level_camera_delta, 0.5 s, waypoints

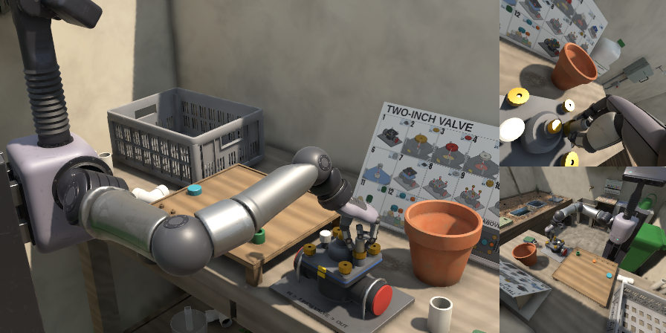R 186 621 964, -1 100 0, 100 1 3, 8, tips 12 25 104, 13 55 105, 6 37 57, -8 34 52. Base. Camera 768, -2 42 91, 100 4 0

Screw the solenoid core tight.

R500500500500513498492t501512497i501491497m500500503r500500502 B500500500
